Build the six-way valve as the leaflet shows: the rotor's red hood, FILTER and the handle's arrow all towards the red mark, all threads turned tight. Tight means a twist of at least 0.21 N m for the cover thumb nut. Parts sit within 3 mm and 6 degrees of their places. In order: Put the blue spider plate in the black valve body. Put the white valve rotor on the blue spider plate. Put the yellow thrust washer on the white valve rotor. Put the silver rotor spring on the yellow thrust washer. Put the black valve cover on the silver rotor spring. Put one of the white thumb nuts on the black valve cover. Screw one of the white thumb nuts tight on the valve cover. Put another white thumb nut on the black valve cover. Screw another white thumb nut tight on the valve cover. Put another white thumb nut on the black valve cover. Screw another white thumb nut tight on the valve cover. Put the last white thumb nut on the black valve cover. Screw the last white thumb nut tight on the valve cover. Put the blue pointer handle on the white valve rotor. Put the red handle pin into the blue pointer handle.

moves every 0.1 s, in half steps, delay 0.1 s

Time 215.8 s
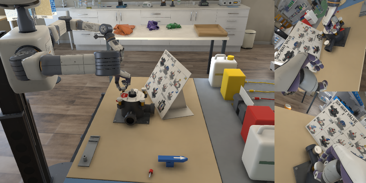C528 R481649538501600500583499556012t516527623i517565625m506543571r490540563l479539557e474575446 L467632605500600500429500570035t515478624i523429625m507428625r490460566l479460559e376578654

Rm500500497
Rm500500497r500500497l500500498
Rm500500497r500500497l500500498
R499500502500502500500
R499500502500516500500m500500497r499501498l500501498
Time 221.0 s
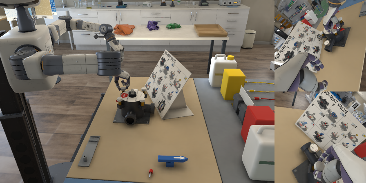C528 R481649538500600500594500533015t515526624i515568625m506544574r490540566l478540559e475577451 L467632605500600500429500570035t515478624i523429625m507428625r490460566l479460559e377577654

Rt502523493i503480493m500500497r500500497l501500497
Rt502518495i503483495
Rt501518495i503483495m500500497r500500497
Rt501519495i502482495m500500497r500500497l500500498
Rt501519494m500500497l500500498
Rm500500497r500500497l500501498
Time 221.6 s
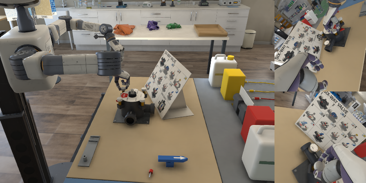C528 R481649538500600500594500533012t515528624i515566625m507544569r490540561l479540555e475577451 L467632605500600500429500570035t515478624i523429625m507428625r490460566l479460559e377577654

Rm500500497r500500497l500501498
Rt502520494i503481494m500500497l500501498
Rt502521493i504480493m500500497r500501497l500501498
Rt502522493i504479493m500500497l500501498
Rm500501498
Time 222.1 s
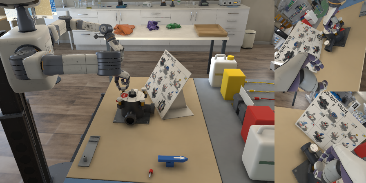C528 R481649538500600500594500533012t515528624i516566625m507544564r490541557l478541552e475577451 L467632605500600500429500570035t515478624i523429625m507428625r490460566l479460559e377577654

Rt502523492r500501499
Rt502526491i503476491m500501499
Rr499501499
Rr499501499
Rr499502499
hold
R500500500500502500500
R500500500500516500500
R500500500500532500500
R500500500500540500500
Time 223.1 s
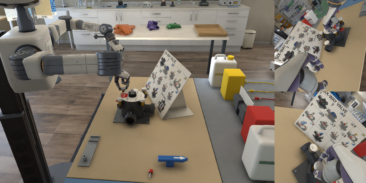C528 R481649538500600500597500526012t514529624i516566625m507545563r489543556l478542551e475578454 L467632605500600500429500570035t515478624i523429625m507428625r490460566l479460559e377577654

R500500500500542500500t505529489i504473489
R500500500500542500500t507530488i504472488e499508541
R502500501500542500500t508531487i501471487
R501500503500542500500t509531487
R501500498497544501500t513531487i502472488
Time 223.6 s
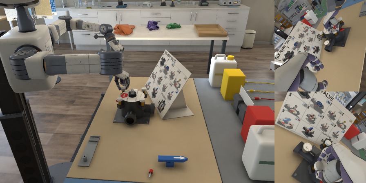C528 R481649539500600501599500490011t508529623i519565625m507545563r489543556l478542551e475581463 L467632605500600500429500570035t515478624i523429625m507428625r490460566l479460559e377577654

R499500497499542502500t516531487
R501500498500540500500e496512535
R502500501500532500500t517530487i497472487 L500500500
R502500501500522500500
R501500498499516502500t520530487i497472487
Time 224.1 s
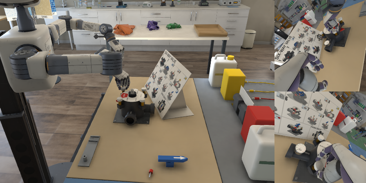C528 R481649539501600501591500458009t506531623i520564625m507545563r489543556l478542551e474584470 L467632605500600500429500570035t515478624i523429625m507428625r490460566l479460559e376577654

R498500496500498500500t522532486i503474489
Rt523533486i504476490
Ri502474489
R500500500
hold
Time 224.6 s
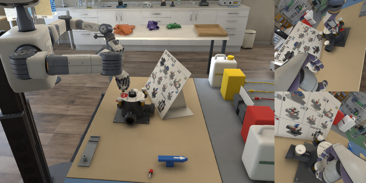C528 R481648539501600502591500459009t516530624i517565625m507545563r489543556l478542551e474584470 L467632605500600500429500570035t515478624i523429625m507428625r490460566l479460559e376577654

R495498492t502517493i503480493
R486482496t494485508i500498500
R484468500t491472512i500509502
R486472501499486502500t492474509i500509501
R491488499499472502500t495480505i501509501
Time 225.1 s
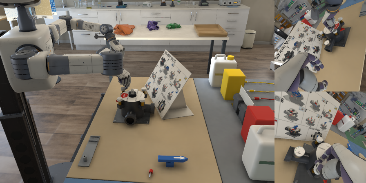C528 R482645539501600501591500458000t522540621i516562624m507545562r489543556l478542551e475582469 L467632605500600500429500570035t515478624i523429625m507428625r490460566l479460559e377577654

R499498497498450499500t497481502i500513501m500499505r500499502l500500502e504478463
R500500496498434499500t497486501i499509501m500498507r500498506l500499504
R499500495497426501500t497490500i499507500m500498508r500498504l501497504 L503500499
R496500495499428502500t497496500m500500506r500498506l501498505e498482436
R498498496500444500500m499501505r500499505l500500503
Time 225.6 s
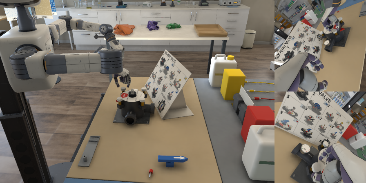C528 R481645538500600499600500508027t517517624i516576625m507543570r490541560l478540555e475577456 L467632605500600500429500570035t515478624i523429625m507428625r490460566l479460559e377577654

R499498497500462500500r500499505l500500503 L500500500
R500500500500480500500r500500502
R500502500500492500500m500500501r500500501
Rl501500501
R500500500
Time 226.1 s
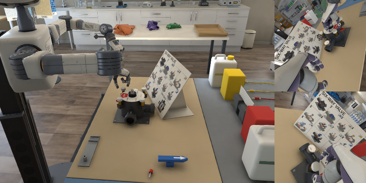C528 R481645537501600499595500532029t515516624i516577625m506544574r490540566l478539559e475576451 L467632605500600500429500570035t515478624i523429625m507428625r490460566l479460559e377577654

hold
R501506503
R502520504502500501500
R502526504501498503500
R501518503502498501500
hold
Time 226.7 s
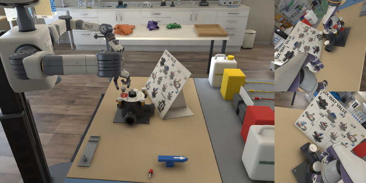C528 R481648538499600499595501533029t515516624i516577625m506544574r490540566l479539559e475579451 L467632605500600500429500570035t515478624i523429625m507428625r490460566l479460559e377577654

hold
hold
Rt500505500i500496500
hold
hold
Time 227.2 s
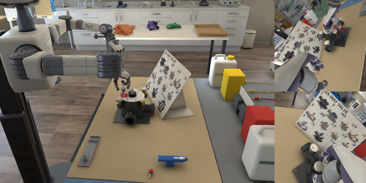C528 R481649538500600500595500533025t515519624i516574625m506544574r490540566l479539559e475579451 L467632605500600500429500570035t515478624i523429625m507428625r490460566l479460559e377577654

Rt499504500i499496500
hold
Rt500503500i500496500
Rt500503500i500496500
Rt500503500i500496500
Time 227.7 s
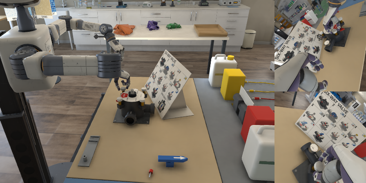C528 R481648538500600500595500533018t515524624i515570625m506544574r490540566l479539559e475579451 L467632605500600500429500570035t515478624i523429625m507428625r490460566l479460559e377577654

Rt500504500i500496500
Rt500504500i500496500
Rt500504500i500501500
Rt501509498i501490498m500500499r500500499
Rt502521494i503478493m500500497r500500497l500500498
Rt503530488i505468487
Ri505470487m500500497r500500497l501500497
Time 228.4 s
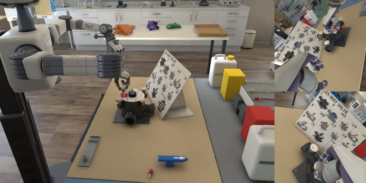C528 R481648538500600500595500533011t516528624i516566625m506544572r490540563l479539557e475579451 L467632605500600500429500570035t515478624i523429625m507428625r490460566l479460559e377577654

Rt503531488i505469487m500500497r500500497
Rm500500497l501501498
Rm500500497r500500497l500500498
Rm500500497l500500498
R500500500500502500500t503531487m500500497r500501497l500500498
R500500500500514500500
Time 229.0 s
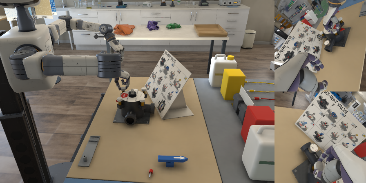C528 R481648538500600500595500532011t516529624i516566625m506544567r490540560l479540554e475579451 L467632605500600500429500570035t515478624i523429625m507428625r490460566l479460559e377577654

R500500500499530502500m500500497r500501498l500501498e504502525
R500500500499540502500
R500500500500542500500
R501500498500542500500m500501499r500501499l500501499
R502500497500542500500e500504535
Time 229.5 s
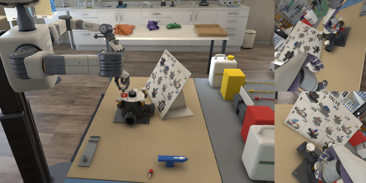C528 R481648539500600501600500505010t510529624i517565625m506544564r490541557l478541552e475581459 L467632605500600500429500570035t515478624i523429625m507428625r490460566l479460559e377577654

R500500496500544500500t511531488r500501499
R500500496497542501500
R499500495497532501500t515531488r500501499
R499500495499524502500t518531487
R497500494499518502500
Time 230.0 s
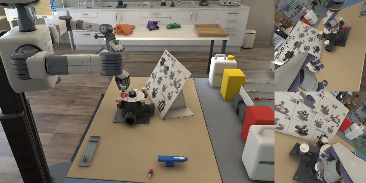C528 R481648539500600501596500473010t505530623i519563625m506545563r490542556l478542551e475583467 L467632605500600500429500570035t515478624i523429625m507428625r490460566l479460559e377577654

R499498497500494500500t521532487
hold
Rt523532487
hold
Rt523533486
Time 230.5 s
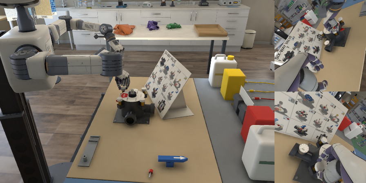C528 R481648539500600501597500475010t506529623i519563625m506545563r490543556l478542551e475583466 L467632605500600500429500570035t515478624i523429625m507428625r490460566l479460559e377577654

R500500500500500500500
hold
hold
Rt492513495i503473487
Rt490501501
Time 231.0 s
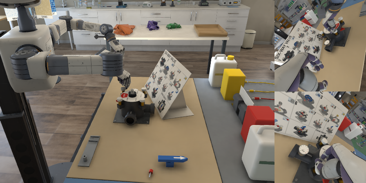C528 R483649539501600501597500474000t529558612i518555623m506545563r490543556l478542551e475583466 L468632605499600500429500570035t515478624i523429625m507428625r490460566l479460559e377577654

L494496499
Rt492502500i504475488
Rt494501501
Rt493497502i503480491m500500501r500500501
Rt492481507i500497499m500501504r500498503l500499501
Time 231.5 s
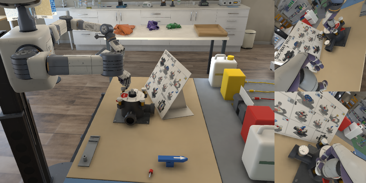C528 R483649539501600501597500474000t526558614i517555624m506545563r490543556l478542551e475583466 L468632605500600500429500570035t515478624i523429625m507428625r490460566l479460559e377577654

Rt490467508i497515502m500499508r500498506l501498505
Rt490466509i496520503m500499509l501498508
Rt489463507i497521501
Rt487464506i499511501m500499503r500500502
Ri500503500m500500502r500500502
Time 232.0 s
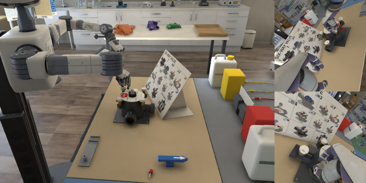C528 R481648539500600501597500474023t518522623i514577627m506544573r490541562l479539559e475583466 L467632605500600500429500570035t515478624i523429625m507428625r490460566l479460559e377577654

Rt498498501i500498500r500500502
Rt502506500r500500502
Rt502508500r500500502
R500490500
R499478497500502500500
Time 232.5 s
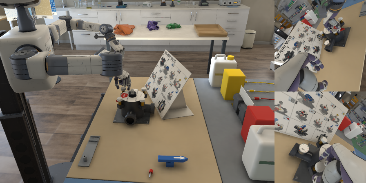C528 R481648539500600501597500475029t515516624i514577627m506544574r490540565l479539559e475583466 L467632605500600500429500570035t515478624i523429625m507428625r490460566l479460559e377577654

R499472497
R500472500
R500480500
R500490500
hold
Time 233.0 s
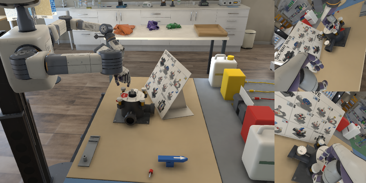C528 R481642539500600501596500474028t515517624i514577627m506544574r490540565l479539559e475581465 L467632605500600500429500570035t515478624i523429625m507428625r490460566l479460559e377577654

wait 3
Rt500500501i501501500m500500501
Rt500493502i501509501m499501512
Rt500482501i503519500m498512534
Rt501476499i506524498m497540547
Rt500477497i506518497m499555537
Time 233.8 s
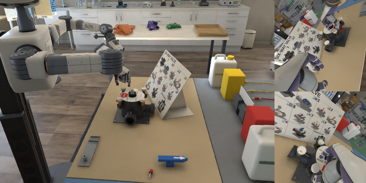C528 R481642539500600501596500474048t515506626i516591627m505548598r490540565l479539559e475581465 L468632605500600500429500570035t515478624i523429625m507428625r490460566l479460559e377577654

Ri506511497m502550517
Ri504505499
Rm502512500
hold
hold
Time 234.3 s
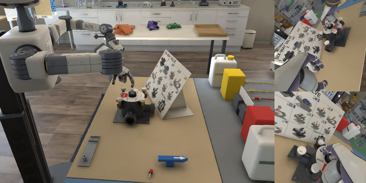C528 R481642539500600501596500474096t515488623i524606624m506605626r490540565l479539559e475581465 L467632605500600500429500570035t515478624i523429625m507428625r490460566l479460559e377577654

hold
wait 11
R500478500t500509501i500494501m500495499
R501458498t500518501i500485501m500488499
R505448491500502500500i500485501
R508454482500506500500t500514500i500488500m500488500e499468486
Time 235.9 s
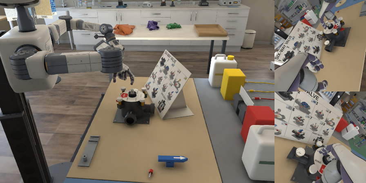C528 R481636538500600501596500473077t515503624i524593625m506596625r490540566l479539559e475577464 L467632605500600500429500570035t515478624i523429625m507428625r490460566l479460559e377577654

R517470464500512500500t500514500i500488500m500487500e498454471
R527484442500518500500t500513501i500488500m500488501e495438458
R540496417499528502500t500505500i500489500m500488500e493448440
R549498397499536502500t500503500i500495500m500495500e492472423
R555500384500540500500t500502500i500497500m500495500e490494415
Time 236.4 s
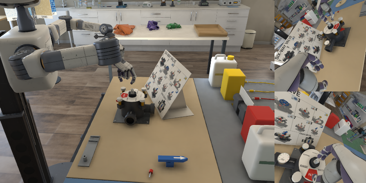C528 R489631521500600501589500455047t515516624i524577626m506579625r490540566l479539559e474566452 L467632605500600500429500570035t515478624i523429625m507428625r490460566l479460559e377577654

R557500380498540499500t501502500i500498500m500499500e487504409
R558500379498540499500t501512499i499493499m500493499r500500498l500500499e482504413
R556500382499540502500t501504500i500497500m500497500r499500500l500499500e479506418
R557498380500540500500t501512498i500494499m500493499r500500498l500500498e475500425
R558500379498540499500t499494500i501504500m500501500r500500502l500500501
